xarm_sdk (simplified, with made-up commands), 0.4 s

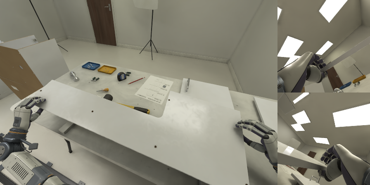R 398 -416 137, 83 50 -25, 21 13 97, 25, tips 14 22 124, 21 61 124, 4 64 124, -12 66 121, -27 65 109. L 528 487 141, 97 -16 -20, -20 2 -98, 12, tips 13 -40 123, 21 -65 124, 4 -68 124, -13 -67 121, -28 -67 109. Base. Head 1 41. Camera 136 0 564, 75 1 -66, 1 -100 0
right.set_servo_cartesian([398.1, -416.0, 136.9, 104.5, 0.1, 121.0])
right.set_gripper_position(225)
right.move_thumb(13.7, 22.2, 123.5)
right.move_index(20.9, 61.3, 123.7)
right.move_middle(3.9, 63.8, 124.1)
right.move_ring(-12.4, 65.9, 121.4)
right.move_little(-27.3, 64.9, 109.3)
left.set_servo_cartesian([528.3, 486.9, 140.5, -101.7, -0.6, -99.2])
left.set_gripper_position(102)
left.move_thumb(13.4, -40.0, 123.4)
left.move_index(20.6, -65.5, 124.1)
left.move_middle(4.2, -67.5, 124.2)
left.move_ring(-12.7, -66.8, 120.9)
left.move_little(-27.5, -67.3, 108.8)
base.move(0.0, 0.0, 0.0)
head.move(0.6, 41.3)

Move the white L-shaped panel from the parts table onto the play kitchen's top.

right.set_servo_cartesian([458.6, -442.1, 200.2, 102.4, 0.0, 121.0])
right.set_gripper_position(42)
right.move_thumb(16.3, 41.1, 119.5)
right.move_index(20.9, 58.8, 122.7)
right.move_middle(4.0, 62.2, 123.0)
right.move_ring(-12.4, 63.1, 121.4)
right.move_little(-27.2, 65.0, 109.3)
left.set_servo_cartesian([588.8, 460.6, 203.3, -100.5, -0.8, -99.3])
left.set_gripper_position(0)
left.move_thumb(16.5, -58.5, 116.2)
left.move_index(20.9, -59.4, 122.1)
left.move_middle(4.2, -65.4, 123.3)
left.move_ring(-12.7, -64.6, 121.0)
left.move_little(-27.6, -67.4, 108.7)
base.move(0.0, 0.2, 0.0)
